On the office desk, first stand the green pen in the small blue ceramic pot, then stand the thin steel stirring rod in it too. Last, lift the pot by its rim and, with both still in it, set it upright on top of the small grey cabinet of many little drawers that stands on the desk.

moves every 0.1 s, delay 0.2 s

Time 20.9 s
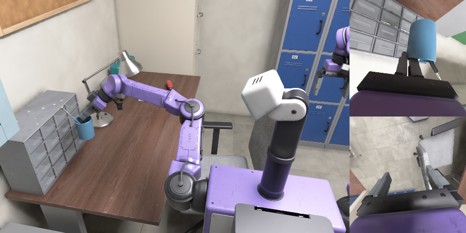C532 R647621480500600500402500520094e652598402 L397649493424565494508499400010e513626459

L455443490500521501500
L447454488500522501500
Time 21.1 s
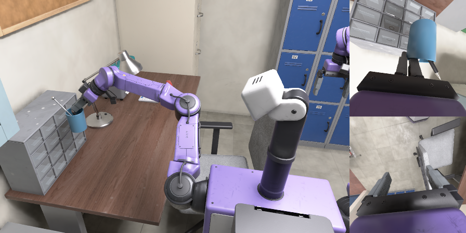C532 R647621479500600500402500520094e652598402 L391638492424565503496500400010e507619456

L440465486501522501500
L435480485501521500500
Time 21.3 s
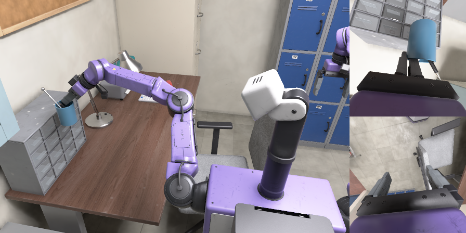C532 R647621480500600500402500520094e652598402 L383630491425565512484499401010e499613452

L433491484501520500500
L436501485500517501500e431504469
